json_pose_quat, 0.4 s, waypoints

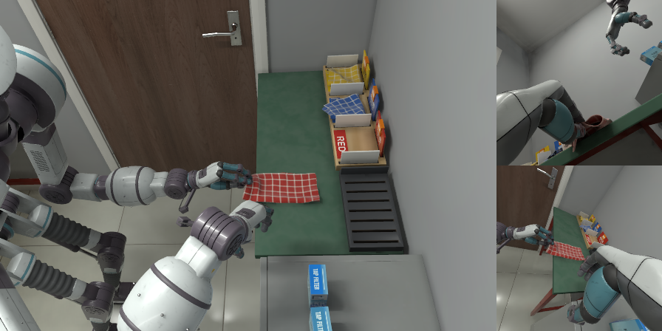R 692 -138 189, 1 0 -100, 50 86 0, 71, tips 21 13 153, 29 104 155, 5 103 154. L 661 157 29, 96 -3 -28, -28 2 -96, 0, tips 20 -44 153, 27 -63 155, 6 -59 153. Base. Camera 781 -649 1125, -8 62 -78, 100 3 -8
{"right": {"position": [0.692, -0.138, 0.189], "rotation": [0.004, 0.260, 0.966, -0.001], "gripper": 0.071, "thumb": [0.021, 0.013, 0.153], "index": [0.029, 0.104, 0.155], "middle": [0.005, 0.103, 0.154]}, "left": {"position": [0.661, 0.157, 0.029], "rotation": [0.420, -0.554, 0.577, -0.429], "gripper": 0.000, "thumb": [0.020, -0.044, 0.153], "index": [0.027, -0.063, 0.155], "middle": [0.006, -0.059, 0.153]}, "base": [0.000, 0.000, 0.000]}

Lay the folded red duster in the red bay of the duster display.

{"left": {"position": [0.640, 0.163, 0.182], "rotation": [0.347, -0.606, 0.623, -0.353], "thumb": [0.024, -0.070, 0.144], "index": [0.029, -0.044, 0.147], "middle": [0.007, -0.053, 0.150]}}
